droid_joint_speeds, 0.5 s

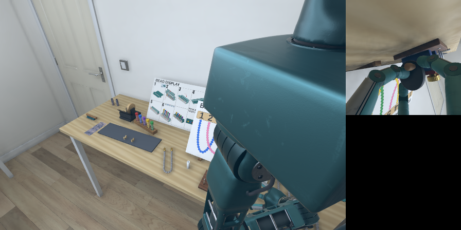R joints 99 -10 113 33 -87 -140, 217 -240 43, 83 21 -52, 20 75 63, 33, tips 0 3 146, 30 17 152, -32 18 152. Torso joints 740. Base. Camera -87 198 738, 79 -27 -56, -34 -94 -3

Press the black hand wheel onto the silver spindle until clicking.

[-0.01, 0.01, 0.00, 0.00, -0.01, 0.01, 0.88, 0.000, 0.000, 0.000, 0.000, 0.000, 0.000, 0.000, 0.000, 0.000, 0.000, 0.000, 0.000, 0.000]
